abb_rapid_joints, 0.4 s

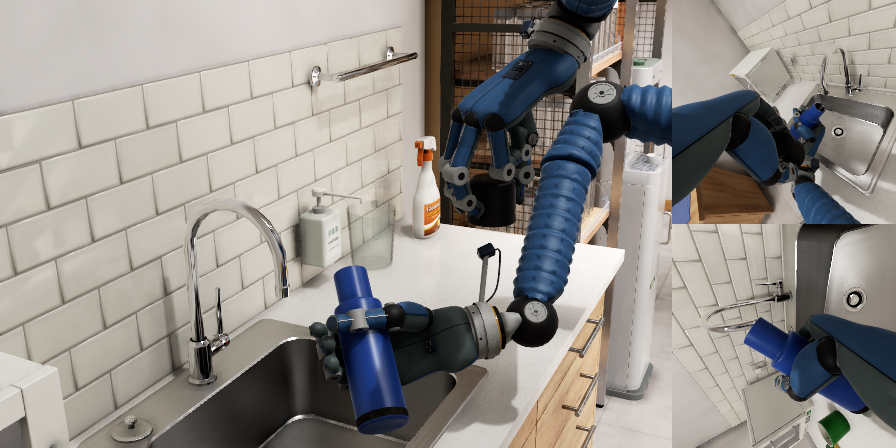R joints 96 -2 49 94 -14 61 93, 738 267 203, 45 82 35, 73 -11 -68, 8, tips 27 56 196, 37 98 198, 7 83 197, -21 88 192. L joints 143 10 62 104 112 96 -45, 560 84 386, 0 0 -100, -50 -87 0, 63, tips 28 -29 198, 42 -118 200, 11 -118 200, -19 -69 90. Torso joints 354. Camera 174 1207 743, 48 -82 -32, -87 -50 -3
T_ROB_R: MoveAbsJ [95.8,-2.5,49.1,93.9,-14.1,60.6,93.4], vmax, fine, tool0;
T_ROB_R: g_MoveTo 8.1;
T_ROB_R: Set_thumb [27.4,56.4,195.8];
T_ROB_R: Set_index [37.1,98.1,197.7];
T_ROB_R: Set_middle [7.3,82.6,196.7];
T_ROB_R: Set_ring [-21.5,88.2,192.5];
T_ROB_L: MoveAbsJ [142.7,10.4,62.4,104.1,112.5,95.8,-45.4], vmax, fine, tool0;
T_ROB_L: g_MoveTo 63.5;
T_ROB_L: Set_thumb [27.5,-28.8,198.2];
T_ROB_L: Set_index [42.2,-118.5,199.5];
T_ROB_L: Set_middle [11.4,-118.0,199.6];
T_ROB_L: Set_ring [-19.1,-69.3,89.5];
Set_torso [354.4];

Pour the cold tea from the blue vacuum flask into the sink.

T_ROB_R: MoveAbsJ [96.1,-2.2,49.2,94.2,-13.5,60.2,93.4], vmax, fine, tool0;
T_ROB_R: g_MoveTo 0.0;
T_ROB_R: Set_thumb [29.8,71.3,191.8];
T_ROB_R: Set_index [36.7,91.1,195.7];
T_ROB_R: Set_middle [7.3,82.4,196.6];
T_ROB_R: Set_ring [-21.2,86.1,191.9];
T_ROB_L: MoveAbsJ [142.7,10.3,62.5,104.0,112.5,95.8,-45.4], vmax, fine, tool0;
T_ROB_L: g_MoveTo 48.5;
T_ROB_L: Set_thumb [28.6,-53.8,193.3];
T_ROB_L: Set_index [40.8,-106.1,197.5];
T_ROB_L: Set_middle [11.1,-105.8,196.6];
T_ROB_L: Set_ring [-19.1,-69.3,89.4];
